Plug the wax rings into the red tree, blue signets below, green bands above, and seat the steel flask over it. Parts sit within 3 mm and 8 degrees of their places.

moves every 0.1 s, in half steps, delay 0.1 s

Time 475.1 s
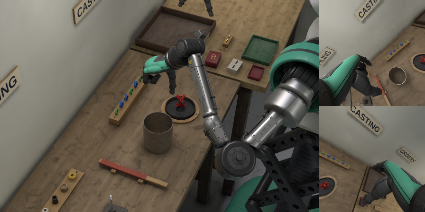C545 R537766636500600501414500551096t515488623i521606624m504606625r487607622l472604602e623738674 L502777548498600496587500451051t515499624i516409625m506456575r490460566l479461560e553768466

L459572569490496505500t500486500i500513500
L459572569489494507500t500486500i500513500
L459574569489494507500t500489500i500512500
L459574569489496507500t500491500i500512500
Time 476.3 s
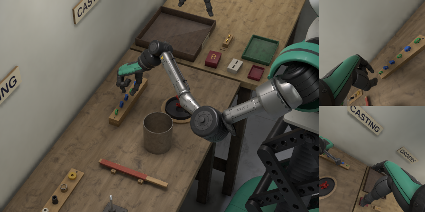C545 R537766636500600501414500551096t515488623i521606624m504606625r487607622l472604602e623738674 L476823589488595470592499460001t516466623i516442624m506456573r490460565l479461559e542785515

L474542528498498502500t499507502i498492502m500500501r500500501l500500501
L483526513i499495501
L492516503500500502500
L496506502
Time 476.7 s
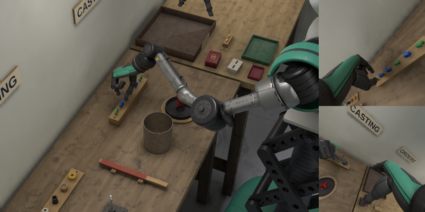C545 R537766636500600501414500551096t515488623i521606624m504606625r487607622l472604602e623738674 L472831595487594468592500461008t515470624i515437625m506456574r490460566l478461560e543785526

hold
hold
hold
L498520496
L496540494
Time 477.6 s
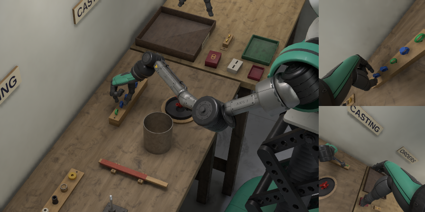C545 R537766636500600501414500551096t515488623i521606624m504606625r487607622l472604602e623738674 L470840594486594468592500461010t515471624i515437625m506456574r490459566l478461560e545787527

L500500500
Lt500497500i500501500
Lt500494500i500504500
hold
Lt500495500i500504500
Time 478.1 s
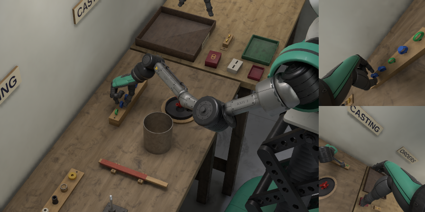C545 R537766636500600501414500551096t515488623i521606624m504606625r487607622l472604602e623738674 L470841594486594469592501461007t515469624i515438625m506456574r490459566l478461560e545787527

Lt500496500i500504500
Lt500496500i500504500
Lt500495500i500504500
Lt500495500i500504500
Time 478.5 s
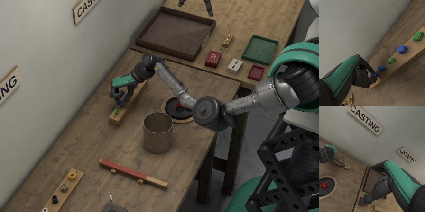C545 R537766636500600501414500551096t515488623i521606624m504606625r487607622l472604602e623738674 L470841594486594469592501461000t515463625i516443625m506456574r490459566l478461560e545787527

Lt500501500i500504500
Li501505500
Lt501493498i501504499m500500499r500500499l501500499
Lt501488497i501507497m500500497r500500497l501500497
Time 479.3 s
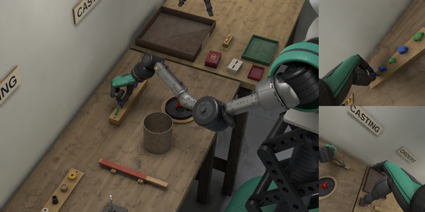C545 R537766636500600501414500551096t515488623i521606624m504606625r487607622l472604602e623738674 L470840594486594469592501461000t515458624i516447625m506456571r490460563l479461557e545787527

L532462498511506489500m500500497r499499498l500499498
L550474496517510483500
L567486493522514477500
L573494491524516476500t501495498i501505498
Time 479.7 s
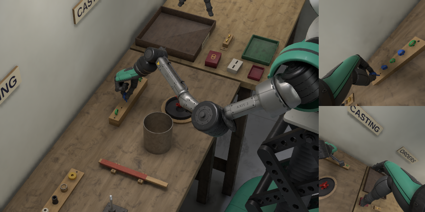C545 R537766636500600501414500551096t515488623i521606624m504606625r487607622l472604602e623738674 L477833594492597476590497457000t515458624i516446625m506456568r490459560l479460555e544787520

L573496493526516476500t501494498
L571496495526516476500i501506498m500500499r500499499l500500499
L571496495526516474500t501493498i501507498m500500498r500499498l500499498
L573496495526516474500
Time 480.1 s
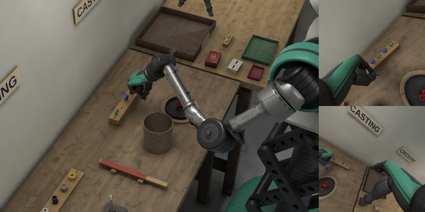C545 R537766636500600501414500551096t515488623i521606624m504606625r487607622l472604602e623738674 L492832593507600494584491446000t515458624i517447625m506456567r490459560l478460555e548791507

L573498495526514474500m500499498r500500498
L570502497526514476500
L566508499522512477500
L552518506515508485500r500499499
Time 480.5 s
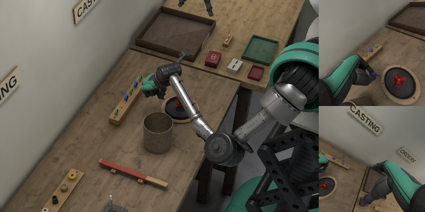C545 R537766636500600501414500551096t515488623i521606624m504606625r487607622l472604602e623738674 L508831593525596510575487435000t515458624i516447625m506455565r490458558l478459553e553794497

L533522512507504492500t501494498i501506498
L517518511t501496499i501504499m500501501r500500501
L508510507m500501502r500501502l501501501
hold
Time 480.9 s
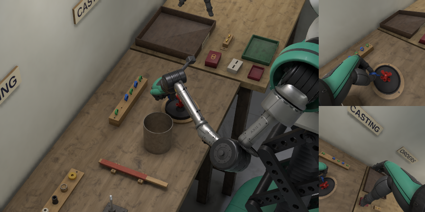C545 R537766636500600501414500551096t515488623i521606624m504606625r487607622l472604602e623738674 L516835594532594515572486432000t515458624i516447626m506455565r490458557l478459553e557796495

L500502498m500500502l501501502
Lr500500501e496494496
Ll500500501
hold
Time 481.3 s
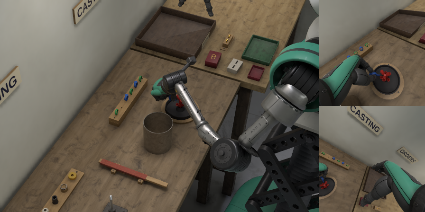C545 R537766636500600501414500551096t515488623i521606624m504606625r487607622l472604602e623738674 L517836594532594515572486432000t515458624i517447626m506456567r490459560l479460554e557796494

hold
L502502498
L504506496502500502500
L504510496502498504500
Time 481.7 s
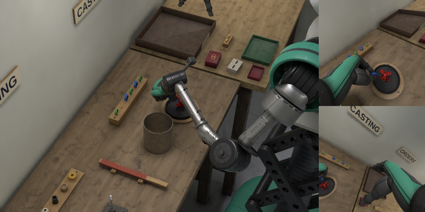C545 R537766636500600501414500551096t515488623i521606624m504606625r487607622l472604602e623738674 L517836594532594515572486432000t515458624i517447626m506456568r490458560l478460555e556796494

L504510494
L504510494500498504500
L504510498
L504510502
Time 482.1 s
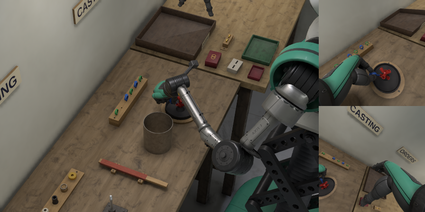C545 R537766636500600501414500551096t515488623i521606624m504606625r487607622l472604602e623738674 L517838593529594516573489433000t515458624i517447626m506456568r490458560l478460555e558796492

L504510502
L504510502
L506508504
L508508505
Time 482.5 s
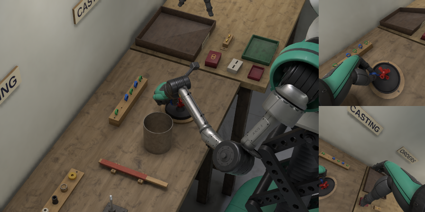C545 R537766636500600501414500551096t515488623i521606624m504606625r487607622l472604602e623738674 L518841594529594516573489433000t515458624i517447626m506456568r490458560l478460555e559797492

L508508505
L506506504
L504504504
hold
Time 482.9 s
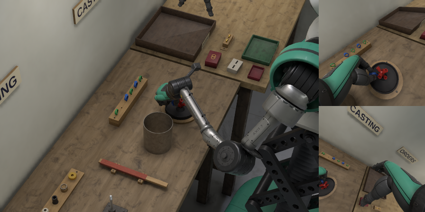C545 R537766636500600501414500551096t515488623i521606624m504606625r487607622l472604602e623738674 L519842595529594516573489433000t515458624i517447626m506456568r490458560l478460555e559798493

hold
hold
Lt500497499i500502499
Lt500499500i500501500
Lt500501500i500499500
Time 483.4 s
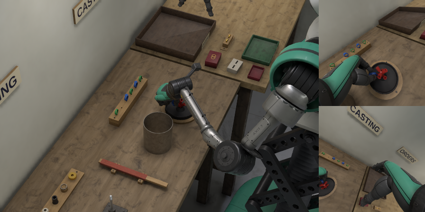C545 R537766636500600501414500551096t515488623i521606624m504606625r487607622l472604602e623738674 L519842595529594516573489433000t515458624i517446626m506456568r490458560l478460555e560798493

Lt500502500i500498500
Lt500503500i500498500
Lt500506500i499494500m500500502r500500502l500500502
Lt500510500i498491500r500502503l500501502
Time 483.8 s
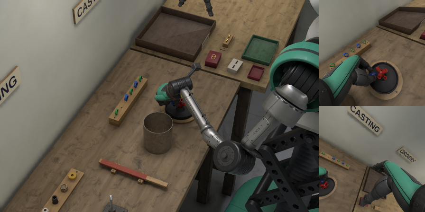C545 R537766636500600501414500551096t515488623i521606624m504606625r487607622l472604602e623738674 L519842595529594516573489433000t515461625i517444626m506456568r490458560l478460555e560798493

Lm500500502r500501504l501501503
Lm500500502r500501503
Lm500500502
Lm500500502r500500502l500500502
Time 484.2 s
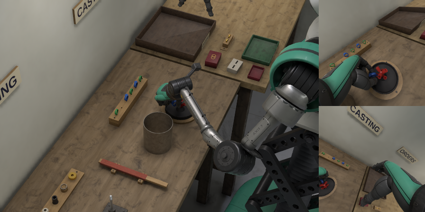C545 R537766636500600501414500551096t515488623i521606624m504606625r487607622l472604602e623738674 L519842595529594516573489433009t515470625i515436626m506456571r490460564l479461558e560798493

Lm500500502
Lt500501500m500500502
hold
L496490496
L489474491m500501501
L476458494498498504500
L466452506491494507500
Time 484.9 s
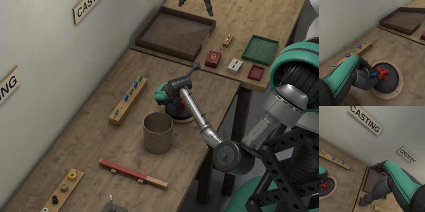C545 R537766636500600501414500551096t515488623i521606624m504606625r487607622l472604602e623738674 L518840594529595516573489433010t515471625i515435626m506456574r490460566l479461560e559797493

L456456523485490513500
L453468539479488517500
L450478549474488520500
L448484550474486522500
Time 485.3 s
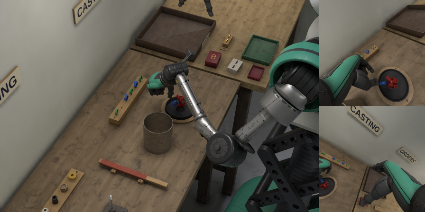C545 R537766636500600501414500551096t515488623i521606624m504606625r487607622l472604602e623738674 L510832598520598508578489438010t515471624i515435626m506457574r490460566l479461560e553795501

L446488550474486522500
L446494552474486522500
L446498554476486522500
L446500552476484522500
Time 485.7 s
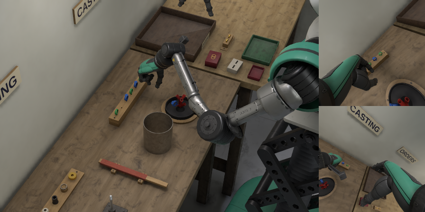C545 R537766636500600501414500551096t515488623i521606624m504606625r487607622l472604602e623738674 L498829608505600491585492448010t515471624i515435626m506457574r490460566l479461560e548791520

L446504552476486522500
L446510552476486522500
L457524543481490519500
L472542526489494513500
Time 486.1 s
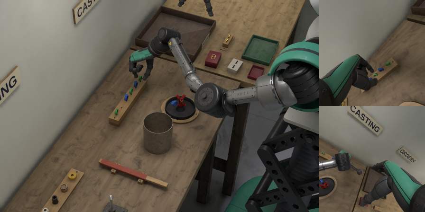C545 R537766636500600501414500551096t515488623i521606624m504606625r487607622l472604602e623738674 L486830618491596474591497459010t515471624i515435626m506457574r490460566l479461560e547783542

L485554509
L496550502500500502500
L500534500
L502520500
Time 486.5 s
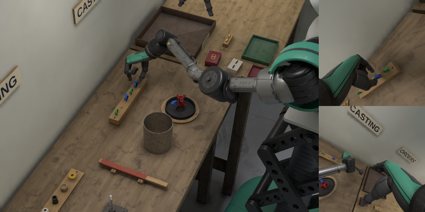C545 R537766636500600501414500551096t515488623i521606624m504606625r487607622l472604602e623738674 L482838622487594469592500461010t515471624i515435626m506457574r490460566l479461560e551779552

L500510500
hold
hold
hold
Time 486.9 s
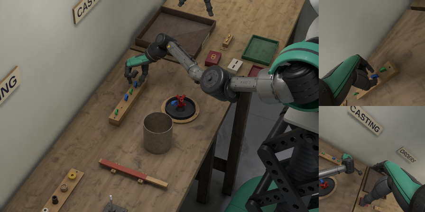C545 R537766636500600501414500551096t515488623i521606624m504606625r487607622l472604602e623738674 L482841622486594469592500461010t515471624i515435626m506457574r490460566l479461560e552779553

L502502496
L502504494t501497500i501505500
Lt500494500i501507500
Li501507500
